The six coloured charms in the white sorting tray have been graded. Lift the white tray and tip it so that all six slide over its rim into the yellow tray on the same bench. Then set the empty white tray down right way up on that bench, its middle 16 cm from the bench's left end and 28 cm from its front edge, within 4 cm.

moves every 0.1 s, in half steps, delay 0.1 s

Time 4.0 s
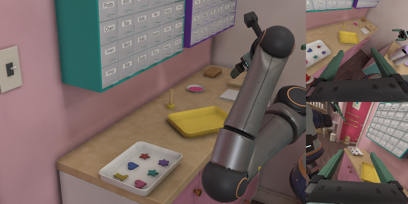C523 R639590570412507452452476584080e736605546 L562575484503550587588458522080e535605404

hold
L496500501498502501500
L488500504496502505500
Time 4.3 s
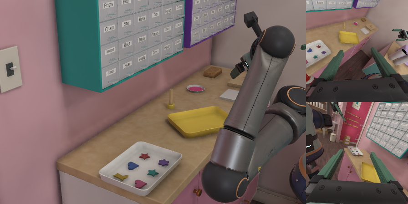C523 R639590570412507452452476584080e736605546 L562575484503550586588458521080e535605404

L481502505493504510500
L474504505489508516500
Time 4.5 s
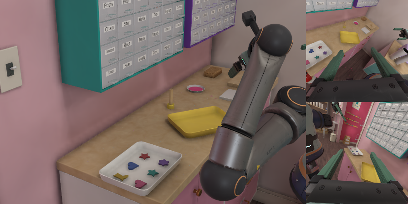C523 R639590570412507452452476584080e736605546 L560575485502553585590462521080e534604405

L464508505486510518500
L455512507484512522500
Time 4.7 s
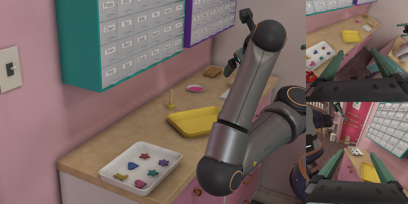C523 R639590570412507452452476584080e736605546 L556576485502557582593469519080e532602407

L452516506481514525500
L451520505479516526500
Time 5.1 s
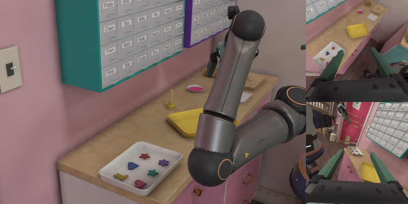C523 R639590570412507452452476584080e736605546 L546580486500568573599489510080e528600410

L450536500480518523500e517492477
L450542498479518521500e525484471
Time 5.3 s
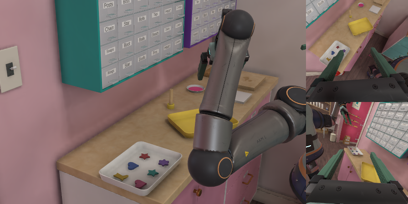C523 R639590570412507452452476584080e736605546 L540584486499574568600498504080e530599408

L452548496481518522500e530488470
L451556495481520522500e523498477
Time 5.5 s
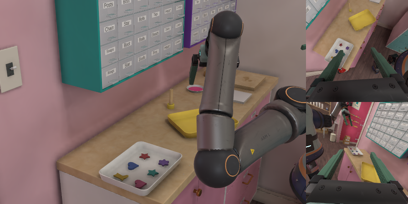C523 R639590570412507452452476585080e736605546 L535589486498578562600505497080e533598405

L452564493479522521500
L454570492479522519489
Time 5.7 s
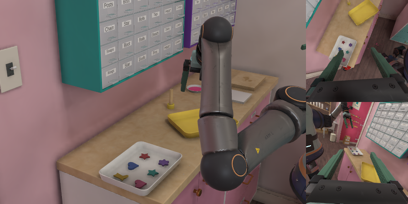C523 R639591570412507452452476584080e736606546 L530596485497583556598512488080e534599403

L454578492479522519500
L454588492479522519481
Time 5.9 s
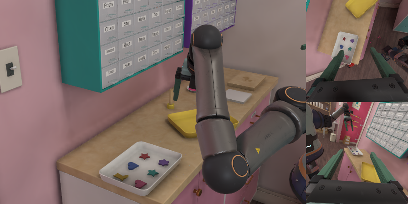C523 R639590570412507452452476584080e736606546 L525605484496587550596517478069e536600402

L459594496479522516500
L463598498482520513487e514512492
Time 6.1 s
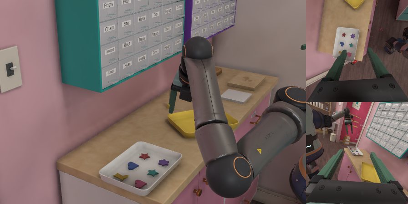C523 R639590570412507452452476584080e736605546 L520615484495590543593520469059e538601401

L466598501484518512500e509510496
L468598504484516509487e503504498
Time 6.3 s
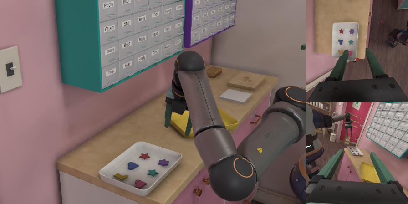C523 R639590570412507452452476584080e736605546 L516626484494592538589522461048e539602400

L474596509486514508500e497498502
L480590513490512507487e494494505
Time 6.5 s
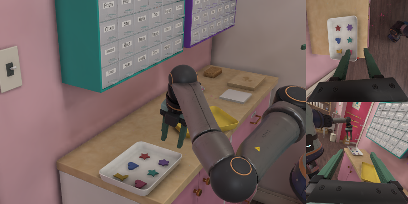C523 R639590570412507452452476584080e736605546 L513636485494594534586522455037e538602401

L485578516492510506500e487494510
L489562516495508504500e485494514
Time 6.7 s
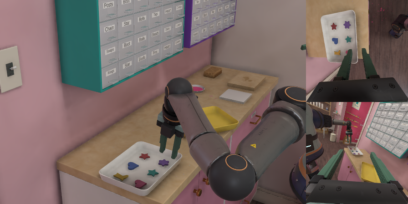C523 R639591570412507452452476585080e736606546 L512645487493595531584522451026e537601402

L492544513497504502500e488500511
L496530511498502501500
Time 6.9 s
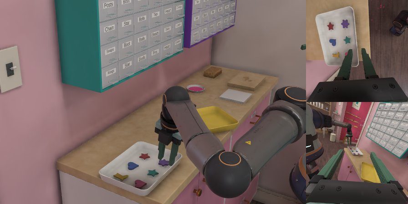C523 R639590570412507452452476584080e736605546 L511650488493595530583522449026e536601403

L498516507
L500506503
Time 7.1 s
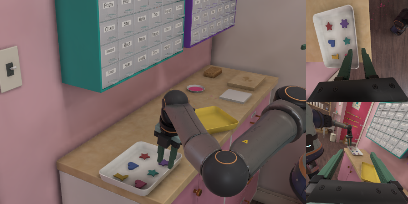C523 R639590570412507452452476584080e736605546 L511652489493595530583522448026e535601403

hold
hold
L502504506
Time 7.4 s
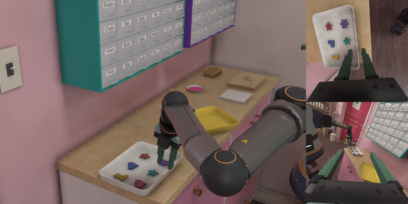C523 R639590570412507452452476584080e736605546 L511652489493595530583522448026e535601403

L506508515498498501500
L512516526
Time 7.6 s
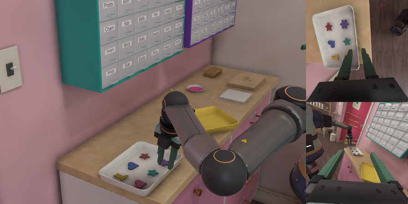C523 R639590570412507452452476584080e736605546 L511653491492595529583522449026e534601405

L514526532500498500500
L507540530
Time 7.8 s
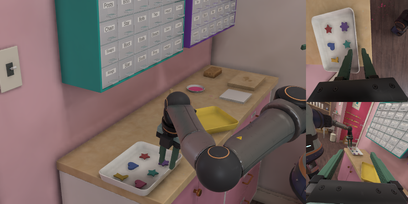C523 R639590570412507452452476584080e736605546 L513656494492595529583522449026e531600407

L501550524502498499500
L498548517e486502515
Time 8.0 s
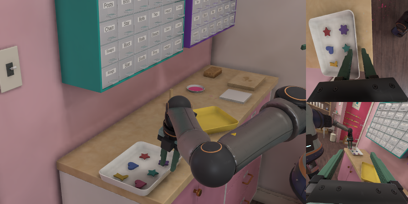C523 R639590570412507452452476584080e736605546 L513661497492595529584522450026e529599409

L496542511e490504513
L498528507e493500508
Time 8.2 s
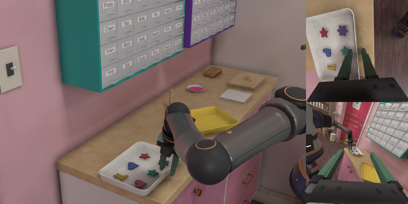C523 R639591570412507452452476584080e736605546 L512666498492595529584522450026e528600411

L497518502e496500505
hold
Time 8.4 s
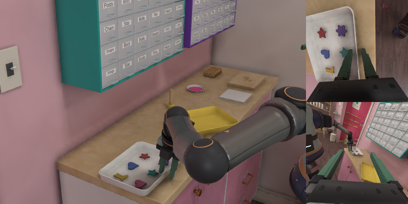C523 R639590570412507452452476584080e736605546 L512668498492595529584522450026e527600412

hold
hold
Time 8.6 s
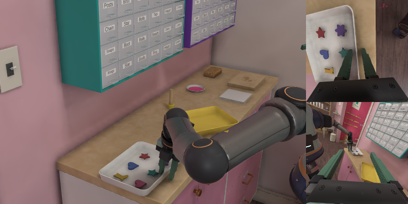C523 R639590570412507452452476584080e736605546 L512669498492595529584522450026e527600412

L500500500500500500474
hold
hold
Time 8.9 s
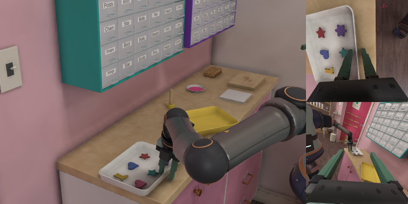C523 R639590570412507452452476584080e736605546 L512669498492595529584522450020e527600412

hold
hold
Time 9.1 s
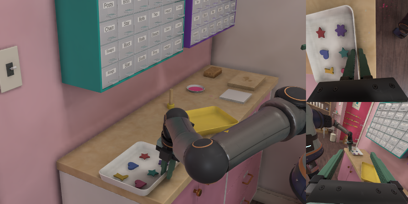C523 R639590570412507452452476584080e736605546 L512669498492595529584522450004e527600412

hold
hold
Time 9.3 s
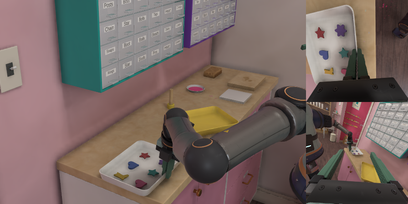C523 R639590570412507452452476584080e736605546 L512669498493595529584522450003e527600412

hold
L500488500
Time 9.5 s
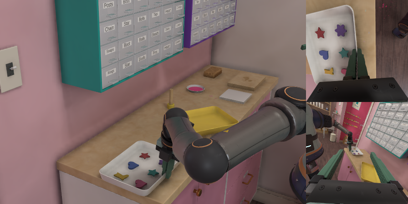C523 R639590570412507452452476584080e736605546 L512669498493595529584521450003e527600412

L501474502
L502452506
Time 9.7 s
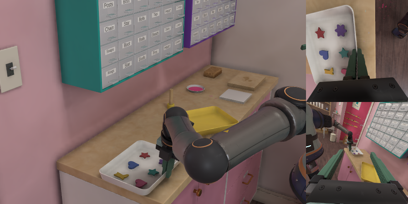C523 R639590570412507452452476584080e736605546 L512666498493596529584521450003e527600412

L510436513
L533442537502498503500e481498527
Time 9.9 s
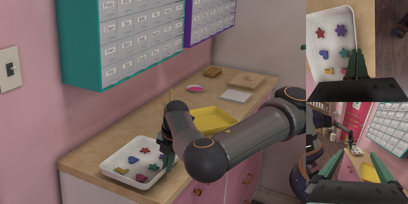C523 R639590570412507452452476584080e736605546 L513660500493596529584521450003e527599412

L556460563e461494557
L568476576501498502500e451488578
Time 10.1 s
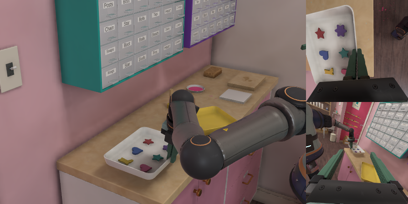C523 R639590570412507452452476584080e736606546 L519655506491595529585522451003e523598418

L573486580
L572490578
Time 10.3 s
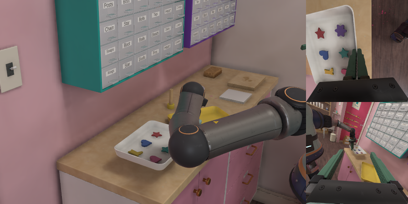C523 R639590570412507452452476584080e736605546 L527654515491596528585522452003e517596428

L572494578503498500500
L572496578
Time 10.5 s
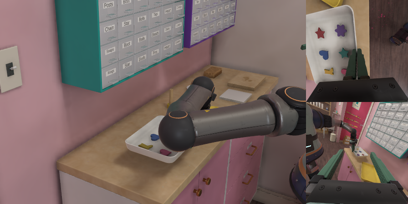C523 R639590570412507452452476584080e736605546 L534653523491596528585522453003e513594440

L572496578
L571496577502498499500e499474624
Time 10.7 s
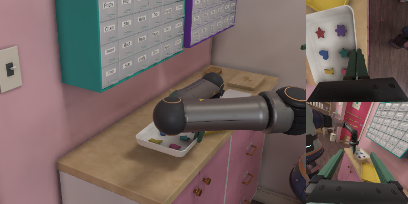C523 R639590570412507452452476584080e736605546 L542653532491595528586522453003e511591454

L572496578e508472620
L572496578503498500500
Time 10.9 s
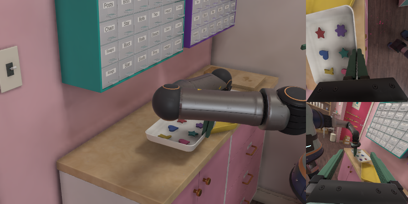C523 R639591570412507452452476584080e736606546 L550653540492596528586521454003e512588468

L572494578503498500500
L572494578
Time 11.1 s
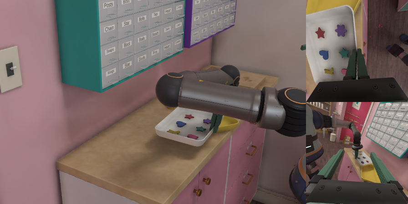C523 R639590571412507452452476585080e736606546 L558652549491596528587521455003e515586480

L572494578503498498500
L572494578
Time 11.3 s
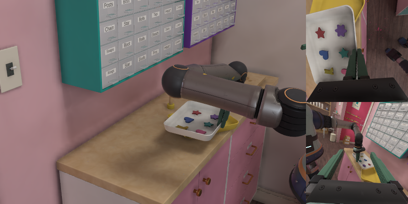C523 R639590570412507452452476584080e736606546 L565652557492596528587520456003e520585491

L573494580504498499500
L572494578506498498500
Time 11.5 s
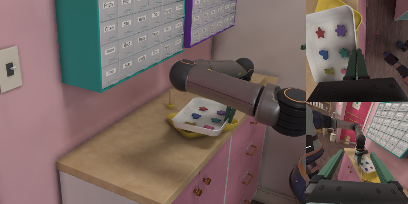C523 R639590570412507452452476584080e736606546 L573652566493595529588520457003e526585501

L572494578505498496500
L571494577505498496500
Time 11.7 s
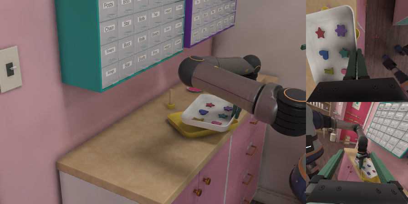C523 R639590570412507452452476584080e736606546 L581651574494595530589519458003e533585509

L573492580e577496565
L572492578503498498500
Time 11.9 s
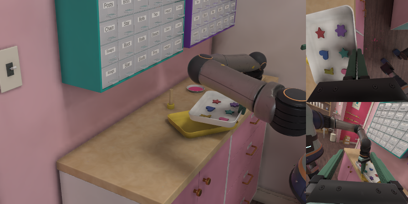C523 R639590571412507452452476584080e736606546 L589651583495595530589518459003e541586516

L569492578505498496500
L565494576506498498500
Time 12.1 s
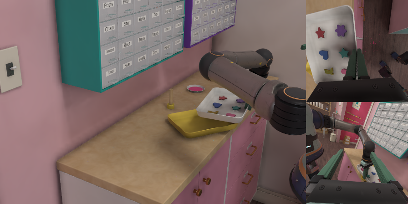C523 R639590570412507452452476584080e736606546 L597650592497595531590516460003e550586522

L560494570506498498500
L551494557
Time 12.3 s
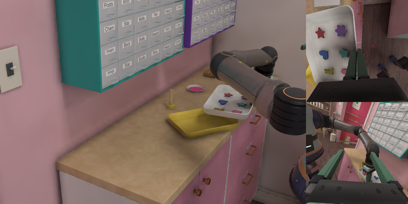C523 R639591571412507452452476584080e736606546 L604650599498595532591515461003e559588526

L538494544504500499500
L525494533
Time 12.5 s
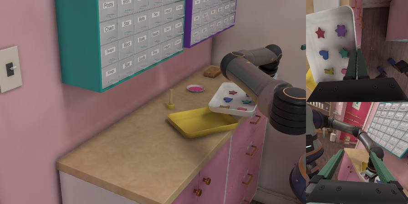C523 R639590571412507452452476584080e736606546 L609650604499594533591515461003e566588529

L517496525503498500500
L511496514
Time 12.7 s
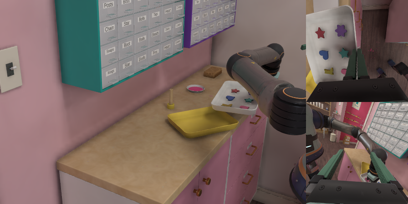C523 R639590570412507452452476584080e736606546 L611649607499594533591515461003e570589529

hold
hold
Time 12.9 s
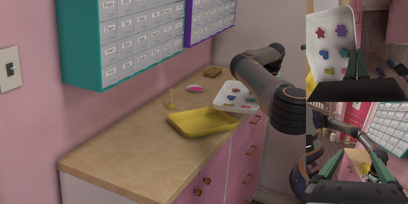C523 R639590571412507452452476584080e736606546 L612649608499594533591515462003e571589530

L497498500
hold
hold
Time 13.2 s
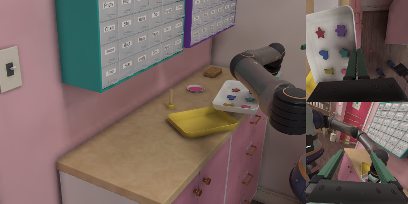C523 R639590571412507452452476584080e736606546 L612649608499594534591515462003e571589530

L500492500504500499500
L498482501506500495500
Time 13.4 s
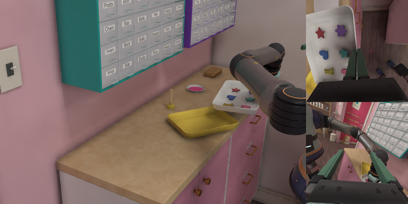C523 R639590571412507452452476584080e736606546 L612649608500594534591514462003e570589529

L496474501510500487500
L497470500511500482500
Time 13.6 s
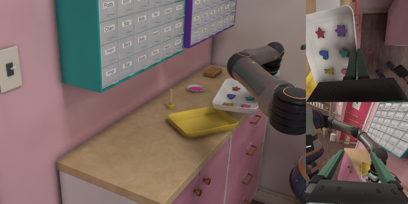C523 R639590571412507452452476584080e736606546 L611646608504593538592511462003e566588528

L496468498513498480500
L495466496514498479500
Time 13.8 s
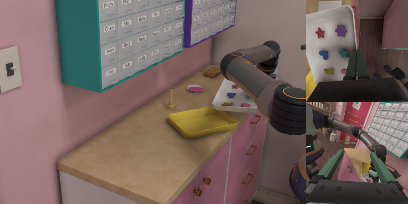C523 R639590571412507452452476584080e736606546 L611643608511590542593506463003e560588527

L492468496514500479500
L491472494513500480500
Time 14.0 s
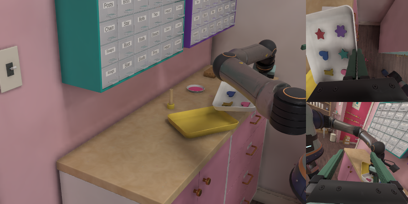C523 R639590570412507452452476584080e736606546 L610640607518586547593500464003e554588524

L490472493513498480500
L488472491513500480500
